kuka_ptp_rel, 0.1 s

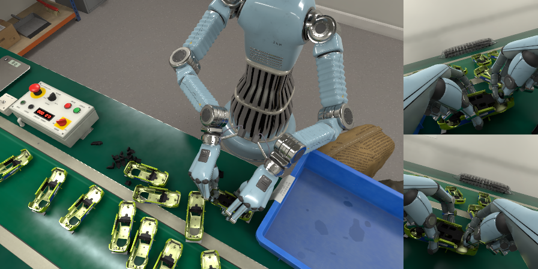R joints 85 26 -54 70 32 -55 76, 776 100 35, 2 42 -91, 100 0 3, 0, tips 17 82 126, 22 92 127, 5 72 73, -10 63 61, -22 62 53. L joints 59 42 -16 83 44 -57 38, 776 162 34, 6 -42 -90, -100 -3 -5, 50, tips 16 -54 128, 25 -120 128, 7 -120 127, -10 -64 58, -22 -63 51. Torso joints 195. Camera 1111 257 898, -49 -29 -82, -49 87 -1

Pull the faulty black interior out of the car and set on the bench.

R: PTP_REL {A1 0.20, A2 -0.38, A3 0.01, A4 -0.20, A5 -0.16, A6 -0.19, A7 0.15}
R: SET_middle({middle_x 0.0, middle_y 0.4, middle_z -1.1})
R: SET_little({little_x -1.2, little_y 0.3, little_z -1.6})
L: GRIP(34.9)
